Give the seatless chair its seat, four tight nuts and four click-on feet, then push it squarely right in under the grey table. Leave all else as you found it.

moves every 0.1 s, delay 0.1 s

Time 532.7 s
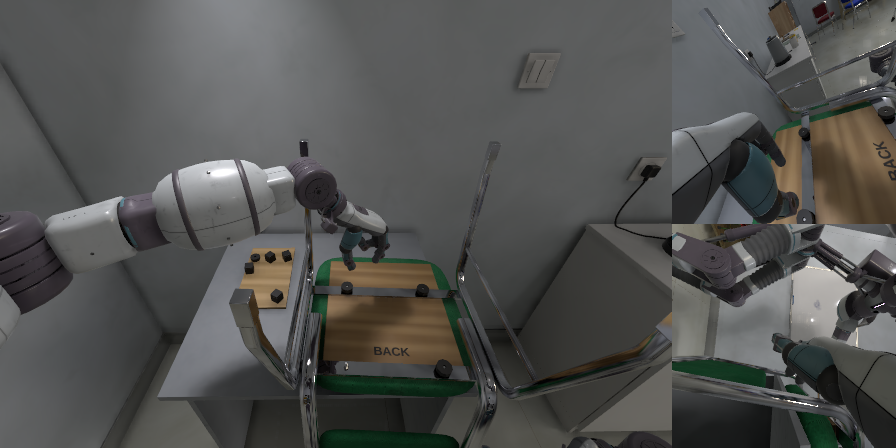C536 R579677303430537561429467438000t583618598i533601630m507605637e602650185 L512617374500600500408500462026t521474653i522410654m508446592e390564313 E500535

L449479488499500500500e459489475
L450478488e460488473
L450479488
L451482490499499501500
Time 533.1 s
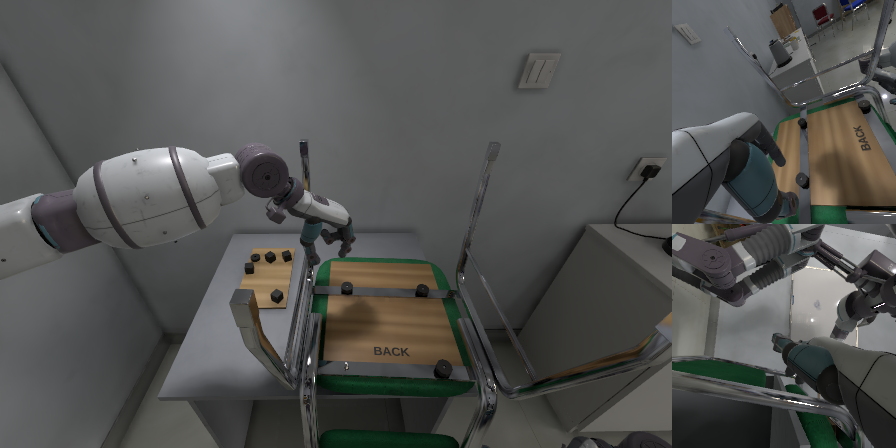C536 R579677303430537561429467438000t583618598i533601630m507605637e602650185 L492608369501600500408501462026t521474653i522410654m508446592e373559303 E500535

L452487494
L456498504499498500500e476496477
L458510514499497500500
L462521524499496500500
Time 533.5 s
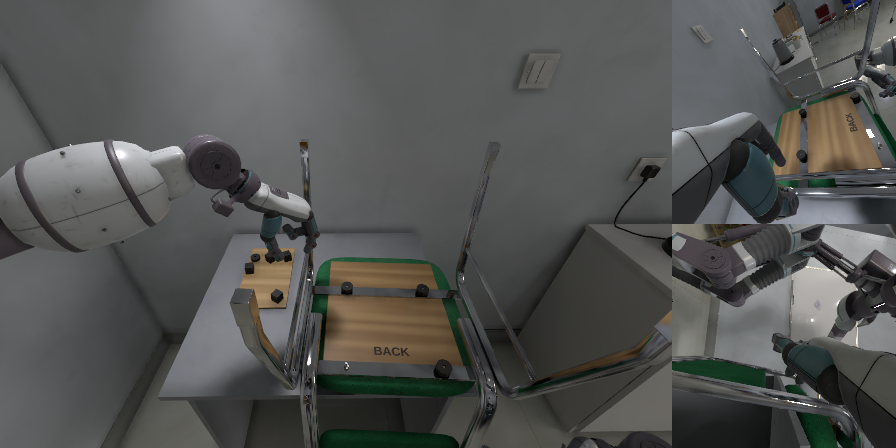C536 R579677303430537561429467438000t583618598i533601630m507605637e602650185 L472604368501600500409501459026t521474653i522410654m508446592e360557291 E500535

L464528529499495500500
L466531531500495501500
L466530532501495501500e500508498
L467529534501494500500e503507502
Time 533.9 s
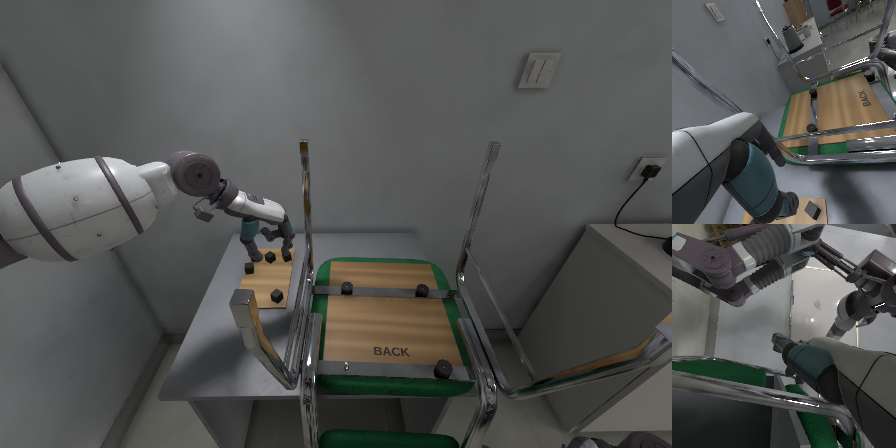C536 R579677303430537561429467438000t583618598i533601630m507605637e602650185 L457615379501600499412500453026t521474653i522410654m508446592e357561287 E500535

L468526537500494500500
L471525540500493501500
L473522543501493501500
L474521545501492501500
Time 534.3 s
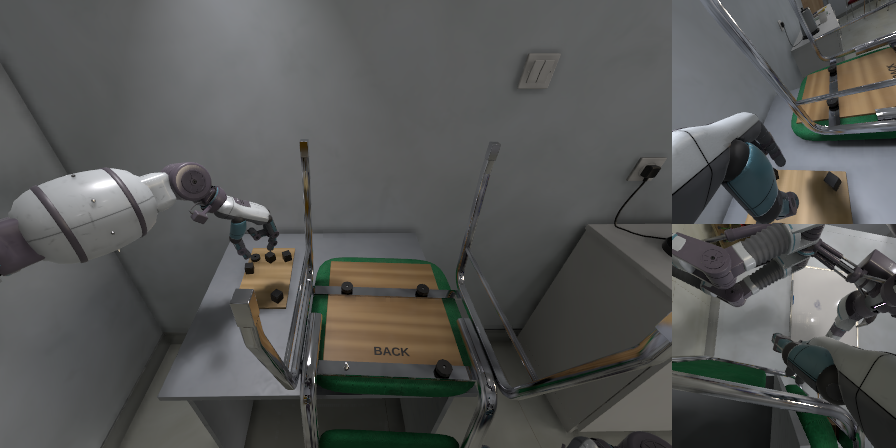C536 R579677303430537561429467438000t583618598i533601630m507605637e602650185 L444626395501600498416500445026t521474653i522410654m508446592e360565289 E500535

L474520545501492500500e518507516
L474520545501492500500e521506518
L475520543501493501500e523507518
L479524536501494501500e523510517
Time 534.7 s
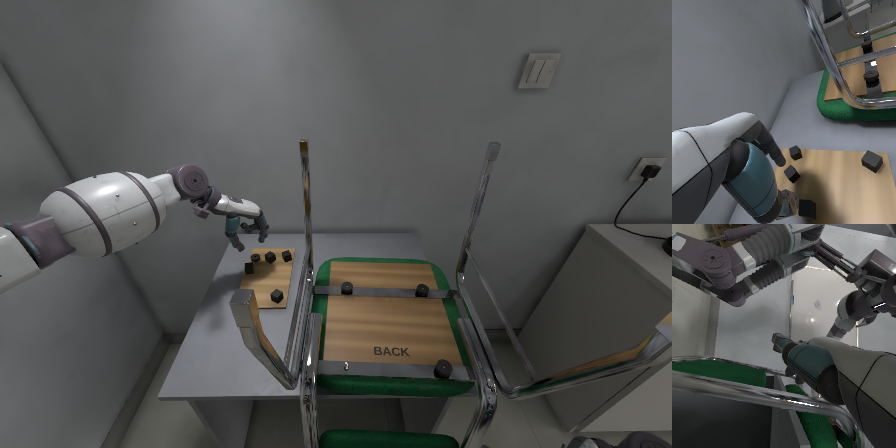C536 R579677303430537561429467438000t583618598i533601630m507605637e602650185 L432635413501600498423500437026t521474653i522410654m508446592e368568296 E500535

L484527528501495501500
L490525517
L497519508
L500510503
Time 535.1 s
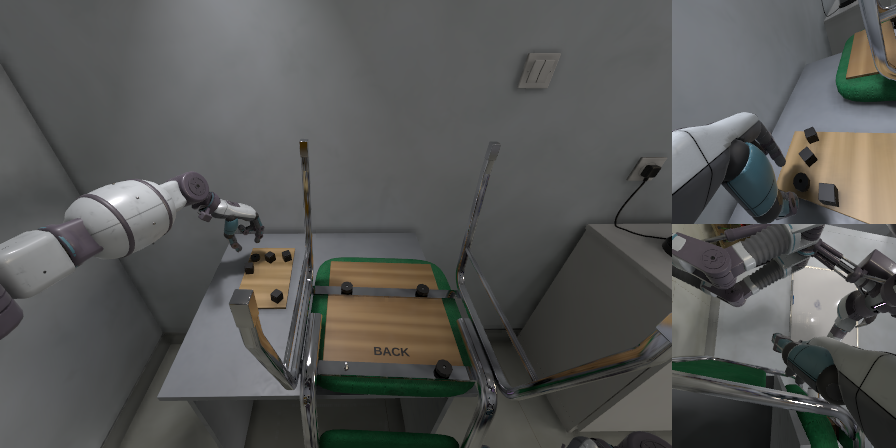C536 R579677303430537561429467438000t583618598i533601630m507605637e602650185 L426645423501600498426499433026t521474653i522410654m508446592e376573302 E500535

L501503501
L500500500501499500500
hold
hold
